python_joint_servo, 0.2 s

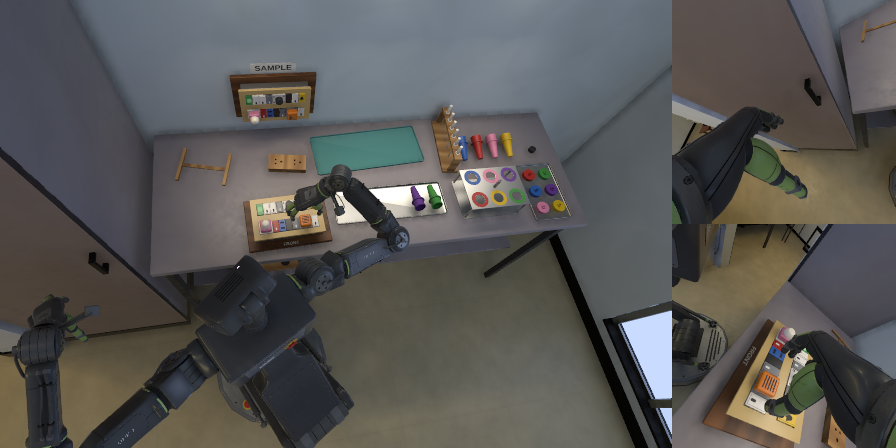R joints 140 107 -104 127 122 -95 -29, 250 -349 146, -2 0 -100, 47 88 -1, 78, tips 14 -1 124, 23 92 126, 5 93 125, -10 41 61, -22 41 54. L joints 34 116 11 118 117 -85 30, 301 357 306, 0 0 -100, -100 0 0, 96, tips 15 12 123, 21 -106 124, 4 -106 125, -13 -107 122, -28 -104 102. Torso joints 330. Base. Camera -203 59 1377, 27 -35 -90, -63 -77 11
right.servo_j([2.448, 1.869, -1.811, 2.208, 2.137, -1.663, -0.502])
right.gripper.move(0.078)
right.move_thumb(0.014, -0.001, 0.124)
right.move_index(0.023, 0.092, 0.126)
right.move_middle(0.005, 0.093, 0.125)
right.move_ring(-0.010, 0.041, 0.061)
right.move_little(-0.022, 0.041, 0.054)
left.servo_j([0.591, 2.027, 0.199, 2.055, 2.037, -1.475, 0.521])
left.gripper.move(0.096)
left.move_thumb(0.015, 0.012, 0.123)
left.move_index(0.021, -0.106, 0.124)
left.move_middle(0.004, -0.106, 0.125)
left.move_ring(-0.013, -0.107, 0.122)
left.move_little(-0.028, -0.104, 0.102)
torso.move(0.330)
base.move(0.000, 0.000, 0.000)

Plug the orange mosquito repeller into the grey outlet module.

right.servo_j([2.509, 1.822, -1.671, 2.242, 2.279, -1.747, -0.334])
right.gripper.move(0.081)
right.move_index(0.024, 0.094, 0.126)
right.move_middle(0.006, 0.094, 0.125)
right.move_ring(-0.010, 0.041, 0.064)
right.move_little(-0.021, 0.039, 0.058)
left.servo_j([0.589, 2.028, 0.200, 2.054, 2.037, -1.475, 0.520])
